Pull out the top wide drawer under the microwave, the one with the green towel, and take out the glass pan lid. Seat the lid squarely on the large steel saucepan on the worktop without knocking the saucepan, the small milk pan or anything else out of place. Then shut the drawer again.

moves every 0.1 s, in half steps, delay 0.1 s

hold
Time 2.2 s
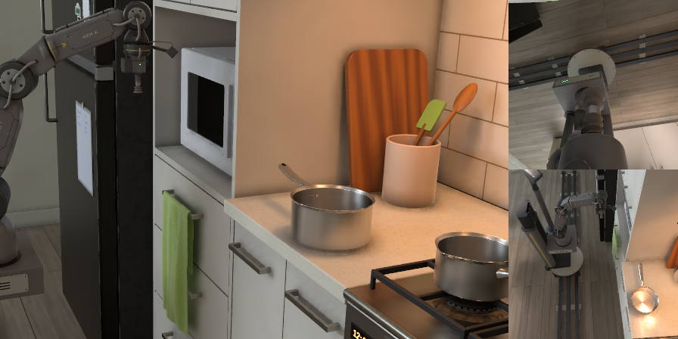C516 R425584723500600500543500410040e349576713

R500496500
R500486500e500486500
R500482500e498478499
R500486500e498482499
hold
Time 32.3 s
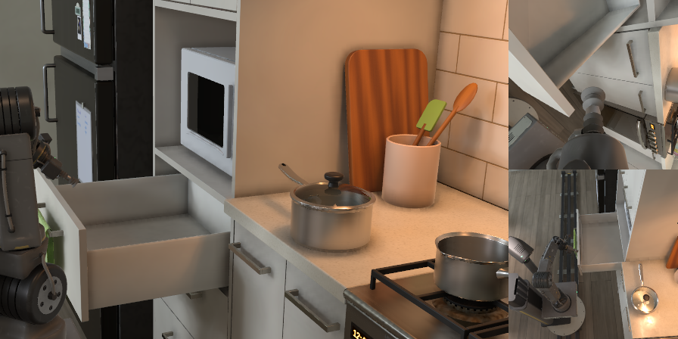C516 R396629661574562525560422515040e390570572

R474548489509492467500
R480550485511492468500
R484552484513492466500
R486552485515494467500
R487550483513494466500e487536589
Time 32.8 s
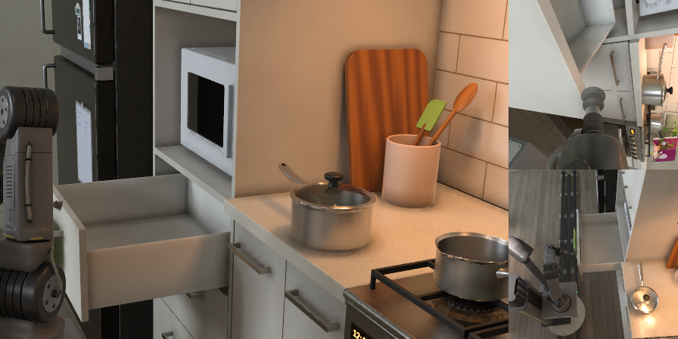C516 R389643658587533536531406512040e393573591

R489550484513494468500e471540581
R501552492512494470500e462540572
R516552501510496476500e460538558
R527540509506498487500e471524530
R528522511502500494500e484508510
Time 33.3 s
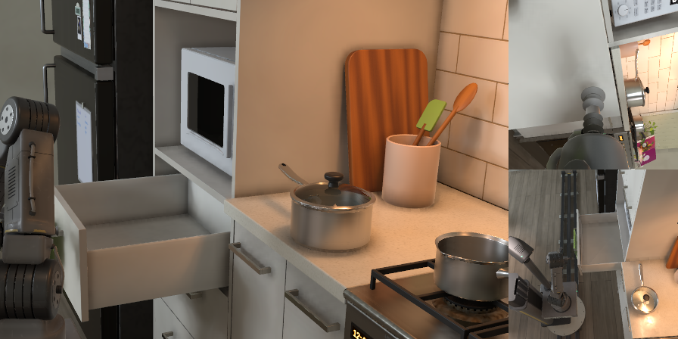C516 R388658655590503543503400501040e386583612

R519508506e494500500
hold
hold
hold
R511502506e497498495
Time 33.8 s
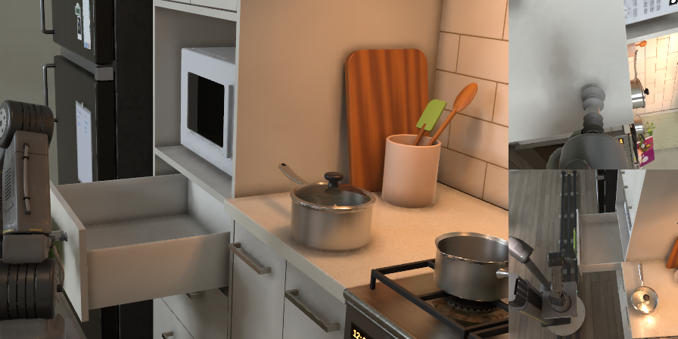C516 R392661657590500543500400500040e384584613

R523504512e495494490
R531502514
R537502516
R551502523
R566502530
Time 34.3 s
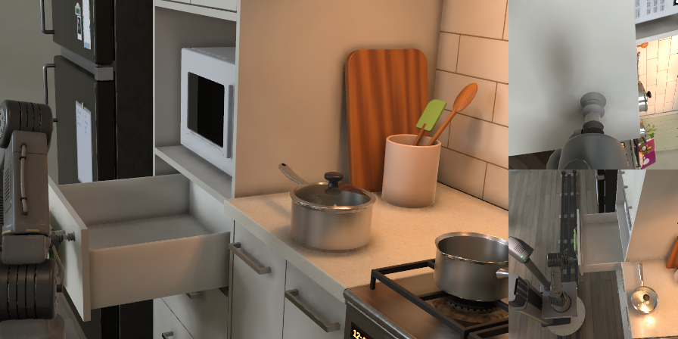C516 R399661660590500544500400500040e384584612

R578500537
R585500541
R589500542
R591500543
R593500543
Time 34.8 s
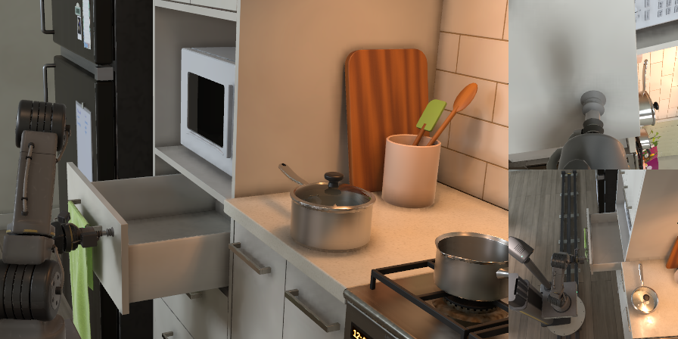C516 R421661671590500543500400500040e392584613

R591502543
R591502543
R591500543
R591500543
R589500542
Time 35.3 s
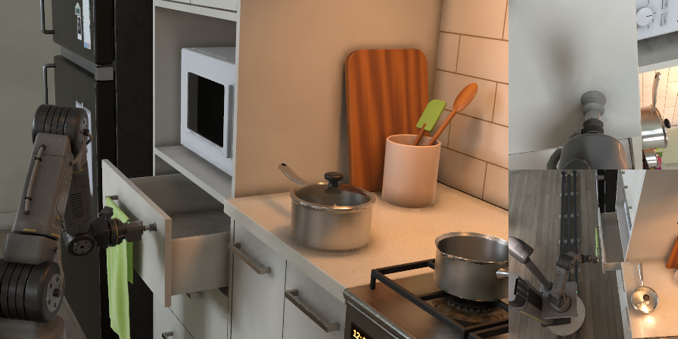C516 R448662684590500543500400500040e404587617

R584500540
R577500536
R567500533
R560500528
R553502526
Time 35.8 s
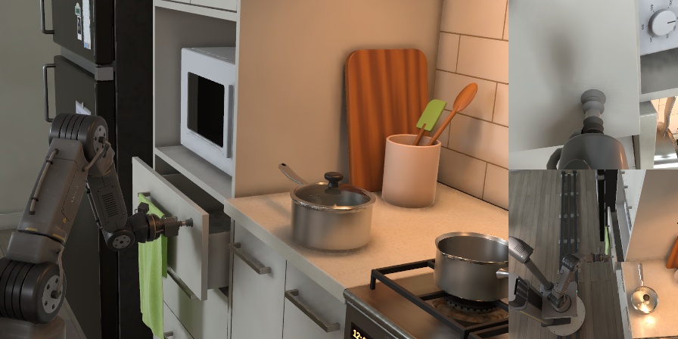C516 R466662692590500543500400500040e410591620

R546502521
R538500519
R535500516
R531500514
R525500513
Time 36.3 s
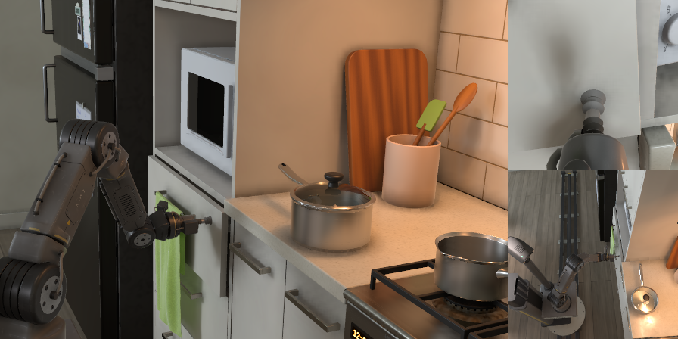C516 R478662698590500543500400500040e415595623

R522500509
R520500509
R511502506
hold
hold
